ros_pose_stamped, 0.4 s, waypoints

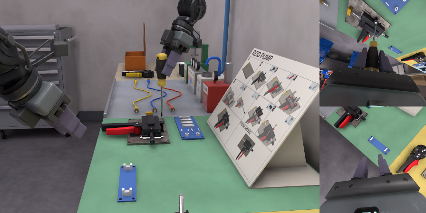R 204 -293 170, 42 49 -77, 76 -64 0, 32. L 419 68 210, -44 -20 -88, 41 -91 0, 35. Base. Camera 328 -848 388, 8 95 -31, 100 -9 0
right_pose: {position: {x: 0.2040, y: -0.2935, z: 0.1702}, orientation: {x: -0.852, y: -0.396, z: -0.311, w: 0.143}}
right_gripper: {position: 0.0320}
left_pose: {position: {x: 0.4186, y: 0.0676, z: 0.2104}, orientation: {x: 0.947, y: 0.205, z: -0.244, w: 0.051}}
left_gripper: {position: 0.0354}
base: {forward: 0.0000, left: 0.0000, turn_left: 0.000}

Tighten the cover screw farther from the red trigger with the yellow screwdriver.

right_pose: {position: {x: 0.2043, y: -0.2926, z: 0.1713}, orientation: {x: -0.852, y: -0.396, z: -0.311, w: 0.143}}
left_pose: {position: {x: 0.4186, y: 0.0676, z: 0.2024}, orientation: {x: 0.947, y: 0.205, z: -0.244, w: 0.051}}
left_gripper: {position: 0.0255}
